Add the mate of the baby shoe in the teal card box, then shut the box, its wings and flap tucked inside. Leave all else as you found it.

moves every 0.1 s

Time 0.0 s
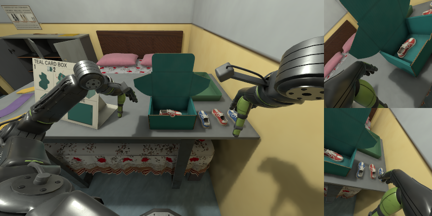C540 R556562312501600500539500592096t515488623i521606624m504606625r487607622l472604602e598493235 L461583350501600499461499408096t515512623i521394624m504394625r487393622l472396602e391573301

R501499499 L501499499
hold
Ri501500500r500489501l500498501
Ri502500500m501500500r500458494l502476507
Rm502500500r502436467l506446496
Rm502500500r503448447l507439468
Ri501500500r502476456l504462454
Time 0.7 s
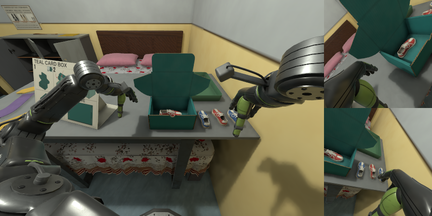C540 R556562312501600500539500592096t515488623i523606624m506606625r489543591l477551598e598493235 L461583350501600499461499408096t515512623i521394624m504394625r487393622l472396602e391573301

Rl502488463
Rl500500483
Rr500501495l501500495
Rr500501496 Lm500502500
Rl500500499 Li498500500m500519499r500511501l500502501
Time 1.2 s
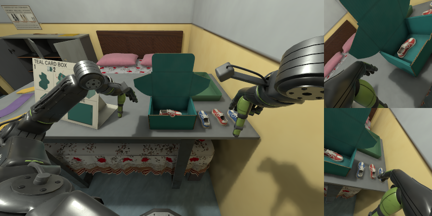C540 R556562312501600500539500592096t515488623i524605624m506606625r490540567l479539560e598493235 L461583350501600499461499408096t515512623i521394624m504394625r487393622l472396602e391573301

Rl500500499 Li496500500m500544485r500542494l502524507
Li495500500m501555462r502564467l506554496
Lm502542456r503552448l507561468
Li498500500m502518468r502524456l504538454
Ll502512463
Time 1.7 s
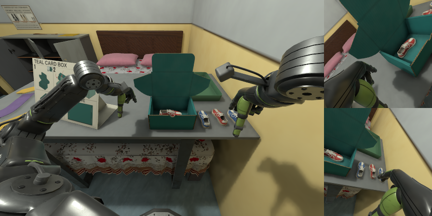C540 R556562312501600500539500592096t515488623i524605624m506606625r490540566l479539560e598493235 L461583350501600499461499408071t515512623i516396624m506456582r490461575l478461577e391573301

Lm501501494r500500495l500500483
Lm500500496r500499495l501500495
R500498499 L500497499r500499496
R500493499e500494500 L500492499m500500498l500500499e500494500
R501487499e500487500 L501486499r500500499l500500499e500487500
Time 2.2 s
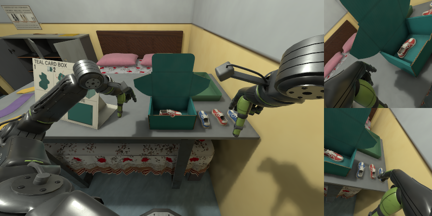C540 R556561312501600500539500592096t515488623i524605624m506606625r490540566l479539560e598493235 L461583350501600499461499408072t515512623i516395624m506456575r490459567l479461560e391573301

R501481499e500481500 L501481500e500482500
R501477499e500479500 L501477499e500479501
R501473499e500478499 L501473499e502478502
R501474499e500478499 L501474499e501478502
R501477499e500479500 L501477499e500478500
